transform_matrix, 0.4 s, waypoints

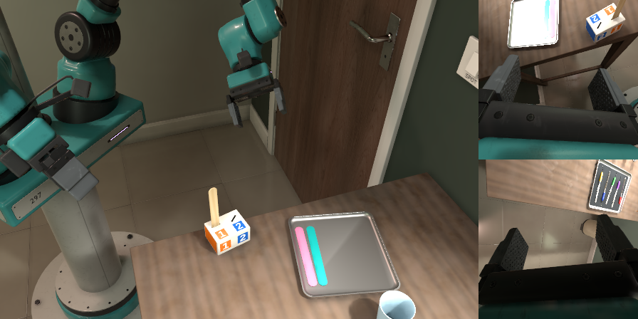R 499 -256 319, 56 15 -82, 81 -29 50, 94. L 571 176 194, 60 -55 -58, -80 -48 -38, 94. Camera 947 -518 773, -39 63 -67, 85 52 -1
right matrix: 0.163 0.814 0.557 0.499 0.944 -0.294 0.153 -0.256 0.288 0.501 -0.816 0.319; gripper: 0.094
left matrix: 0.066 -0.796 0.602 0.571 -0.684 -0.475 -0.553 0.176 0.726 -0.375 -0.576 0.194; gripper: 0.094

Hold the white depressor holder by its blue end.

right matrix: 0.182 0.845 0.503 0.523 0.851 -0.392 0.350 -0.190 0.493 0.364 -0.790 0.258
left matrix: -0.131 -0.948 0.289 0.603 -0.536 -0.178 -0.825 0.123 0.834 -0.263 -0.485 0.149
